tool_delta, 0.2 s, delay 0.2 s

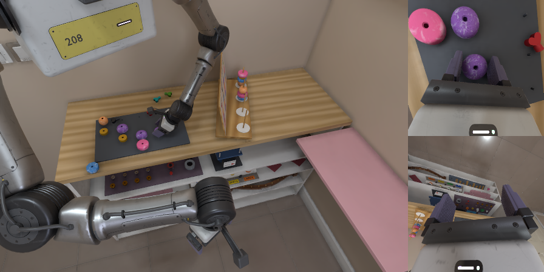R 26 598 195, 0 100 0, -73 0 -69, 94. L -203 809 728, -67 74 5, 8 0 100, 51. Base. Camera 1679, 1 76 65, 100 -1 0

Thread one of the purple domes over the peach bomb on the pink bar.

R500500500 L517508465500500500497 B500500500
